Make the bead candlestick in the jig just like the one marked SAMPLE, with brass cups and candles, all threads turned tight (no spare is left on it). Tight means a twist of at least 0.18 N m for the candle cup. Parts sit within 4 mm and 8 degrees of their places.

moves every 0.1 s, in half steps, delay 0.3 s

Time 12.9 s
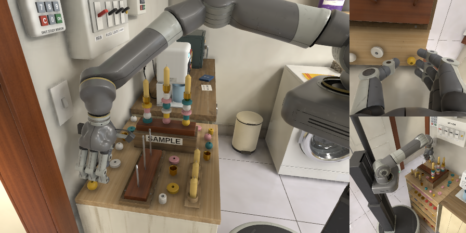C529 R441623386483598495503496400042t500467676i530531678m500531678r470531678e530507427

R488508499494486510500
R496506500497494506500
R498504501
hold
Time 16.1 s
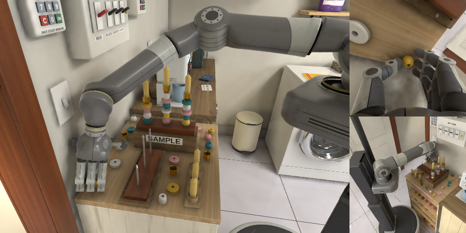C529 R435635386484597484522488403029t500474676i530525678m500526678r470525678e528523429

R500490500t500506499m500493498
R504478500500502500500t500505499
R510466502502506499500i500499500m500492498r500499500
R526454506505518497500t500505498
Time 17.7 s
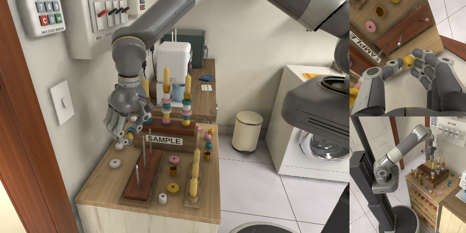C529 R467598409490599504421494438026t500477675i530520677m500526678r470520677e553472439

R531490520506520508500
R516498509504510503500
R505502502
R501502502
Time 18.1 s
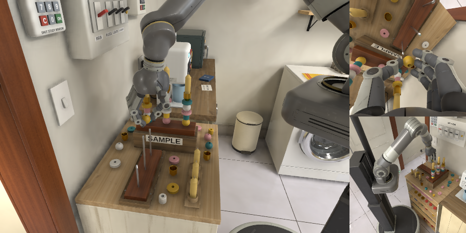C529 R480590419482598512406487467026t500477675i530520677m500526678r470520677e564459436

hold
hold
hold
hold
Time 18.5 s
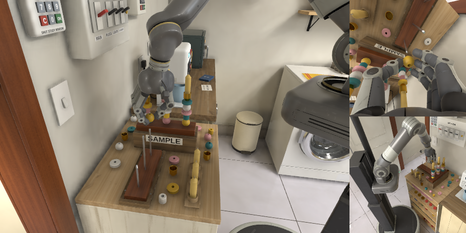C529 R481591420482597514406487469026t500477675i530520677m500526678r470520677e564459435

hold
R500508500
R500516500499500503500
R498524501
R499526503496500502500
R500524500
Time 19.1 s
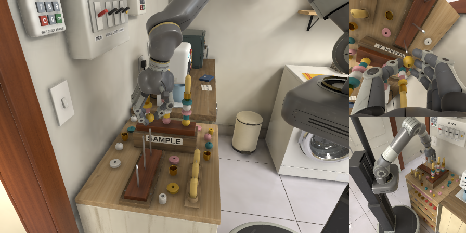C529 R481592420482597514406487469026t500477675i530520677m500526678r470520677e563460436

R501520502
R502520499
R500522500
R500530500
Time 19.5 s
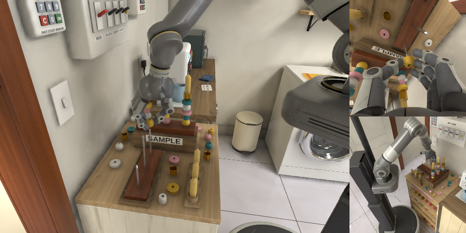C529 R481597420481597512406485470026t500477675i530520677m500526678r470520677e561462437

R500542500
R500558500
R500568500e465540503
R500572500e463544504
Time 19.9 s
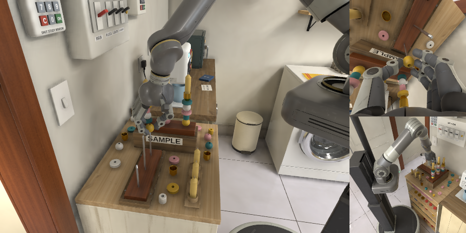C529 R481605420481597512406485470026t500477675i530520677m500526678r470520677e557466437

R502570499e465542498
R502558499
R500544500
R501526502t500505499m500490497
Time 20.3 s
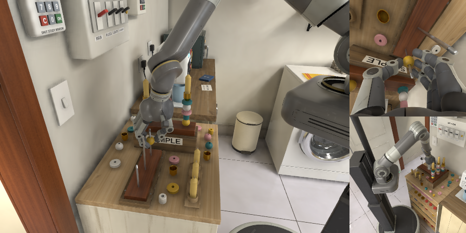C529 R481619420481597512406486470026t500477675i530520677m500526678r470520677e549476437

R500510500
R500502500
hold
hold
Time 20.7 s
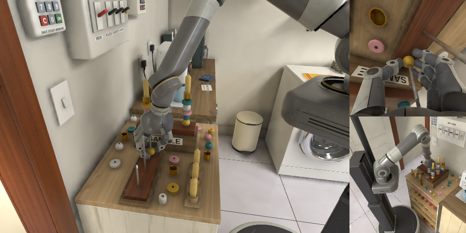C529 R481628420481597512406485470026t500477675i530520677m500526678r470520677e546480436

Rt500504499i500499500m500493498r500499500
R502500499t500501499i500499500m500498499r500499500
Rt500499500i500501500m500501500r500501500
Rt500498500i500503500m500502500r500503500
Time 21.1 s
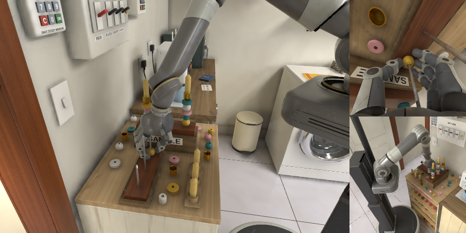C529 R481628420481597512406485470026t500476675i530520677m500525678r470520677e546480436

Rt500497500i500505500m500503500r500505500
Rt500495500i500505500m500504500r500505500
Rt500492500i500508501m500505500r500508501
Ri500507501m500503500r500507501
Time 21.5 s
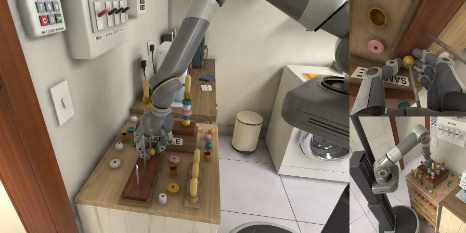C529 R481628420481597512406485470031t500474675i530522677m500528678r470522677e546480436

Ri500506501r500506501
hold
R500498500
R498492501
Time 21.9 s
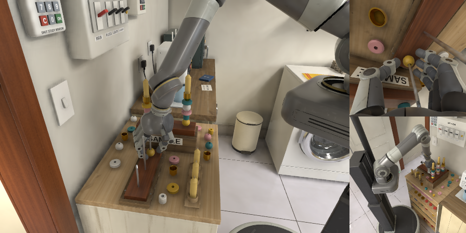C529 R481628420481597512406485470042t500467676i530530677m500532678r470530677e546480436

R497484499
R497470499
R499454498
R500428500i500501500
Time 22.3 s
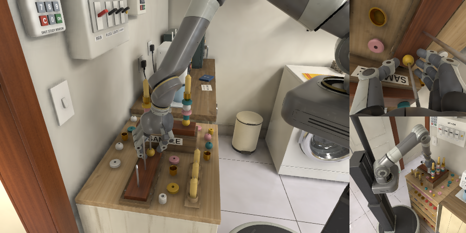C529 R480626420481597512406485470042t500467676i530530678m500532678r470530678e546479436

R499406503
R497392504499504498500
R497388506498512496500e554452507
R492388515494524494500
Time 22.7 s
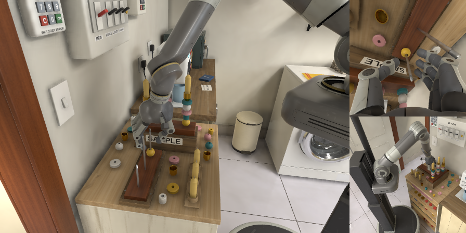C529 R480608420480597512406485470042t500467676i530531678m500532678r470531678e554469436

R489390526491538491500
R485394535488548491500r500501500
R484400543488554491500
R488406554489558492500
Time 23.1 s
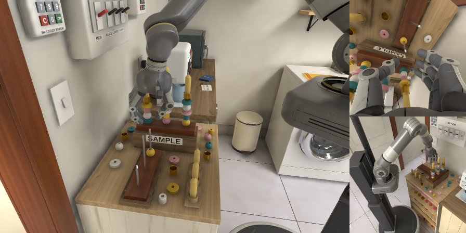C529 R478583424487599511401488492042t500466676i530531678m500532678r470531678e565459437

R489416565488562495500
R491430575488566495500e510502515
R494446587487568498500e505508522
R499468596487564498500e505512527
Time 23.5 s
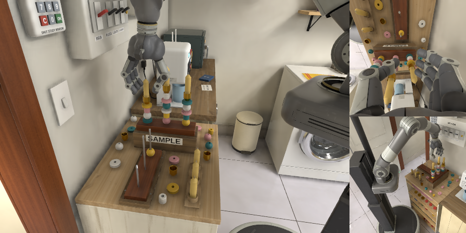C529 R476563436495600506408493538042t500466676i530531678m500532678r470531678e570455436

R507490598490558498500e504518532
R512518598491552500500
R517540595491548500500
R521564582493544499500
